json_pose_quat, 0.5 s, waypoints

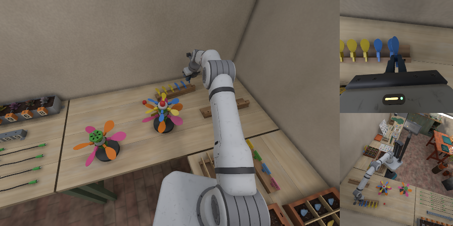R 822 200 106, 24 19 -95, 63 -78 0, 8. Base. Head 11 53. Camera -3 164 801, 59 12 -80, 20 -98 0
{"arm": {"position": [0.822, 0.200, 0.106], "rotation": [0.053, -0.932, -0.328, -0.146], "gripper": 0.008}, "base": [0.000, 0.000, 0.000], "head": [0.199, 0.930]}

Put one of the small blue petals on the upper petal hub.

{"arm": {"position": [0.703, 0.341, 0.173], "rotation": [0.083, -0.838, -0.524, -0.131], "gripper": 0.006}}
